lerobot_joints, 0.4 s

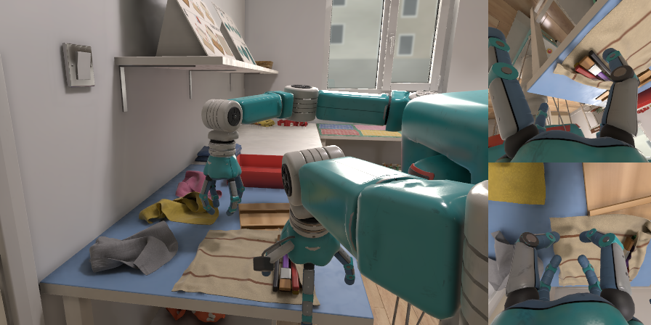R joints 96 32 -78 72 95 -87 -73, 550 -86 77, 1 0 -100, -67 74 0, 44, tips 0 -29 123, 29 0 123, 0 28 123, -28 0 123. L joints 77 69 -70 129 -84 60 72, 365 145 60, -3 -42 -91, 100 -5 0, 118, tips 0 66 124, 96 0 109, 0 -65 124, -96 0 108. Torso joints 296. Base. Camera 405 646 371, 12 -96 -24, -99 -13 0
{"right_j1.pos": 96.0, "right_j2.pos": 32.4, "right_j3.pos": -77.8, "right_j4.pos": 71.9, "right_j5.pos": 95.1, "right_j6.pos": -87.0, "right_j7.pos": -73.3, "right_grip.pos": 35, "right_thumb_x.pos": 0.0, "right_thumb_y.pos": -28.7, "right_thumb_z.pos": 123.0, "right_index_x.pos": 28.6, "right_index_y.pos": 0.0, "right_index_z.pos": 123.0, "right_middle_x.pos": 0.0, "right_middle_y.pos": 28.5, "right_middle_z.pos": 122.9, "right_ring_x.pos": -28.4, "right_ring_y.pos": 0.0, "right_ring_z.pos": 123.0, "left_j1.pos": 77.1, "left_j2.pos": 68.9, "left_j3.pos": -70.5, "left_j4.pos": 129.1, "left_j5.pos": -84.1, "left_j6.pos": 60.3, "left_j7.pos": 71.5, "left_grip.pos": 94, "left_thumb_x.pos": 0.0, "left_thumb_y.pos": 66.5, "left_thumb_z.pos": 123.9, "left_index_x.pos": 95.5, "left_index_y.pos": 0.0, "left_index_z.pos": 109.0, "left_middle_x.pos": 0.0, "left_middle_y.pos": -65.4, "left_middle_z.pos": 124.3, "left_ring_x.pos": -96.4, "left_ring_y.pos": 0.0, "left_ring_z.pos": 108.4, "t1.pos": 296.5, "forward.pos": 0.0, "left.pos": 0.0, "turn_left.pos": 0.0}

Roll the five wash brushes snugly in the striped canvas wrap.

{"right_j1.pos": 96.0, "right_j2.pos": 32.4, "right_j3.pos": -77.8, "right_j4.pos": 71.9, "right_j5.pos": 95.1, "right_j6.pos": -87.0, "right_j7.pos": -73.3, "right_grip.pos": 35, "right_thumb_x.pos": 0.0, "right_thumb_y.pos": -28.8, "right_thumb_z.pos": 123.0, "right_index_x.pos": 28.7, "right_index_y.pos": 0.0, "right_index_z.pos": 123.0, "right_middle_x.pos": 0.0, "right_middle_y.pos": 28.6, "right_middle_z.pos": 122.9, "right_ring_x.pos": -28.5, "right_ring_y.pos": 0.0, "right_ring_z.pos": 123.0, "left_j1.pos": 76.7, "left_j2.pos": 68.5, "left_j3.pos": -70.8, "left_j4.pos": 129.0, "left_j5.pos": -84.8, "left_j6.pos": 60.0, "left_j7.pos": 71.7, "left_grip.pos": 87, "left_thumb_x.pos": 0.0, "left_thumb_y.pos": 59.5, "left_thumb_z.pos": 123.9, "left_index_x.pos": 96.3, "left_index_y.pos": 0.0, "left_index_z.pos": 108.4, "left_middle_x.pos": 0.0, "left_middle_y.pos": -58.0, "left_middle_z.pos": 124.3, "left_ring_x.pos": -96.7, "left_ring_y.pos": 0.0, "left_ring_z.pos": 108.5, "t1.pos": 296.5, "forward.pos": 0.1, "left.pos": 0.0, "turn_left.pos": 0.0}
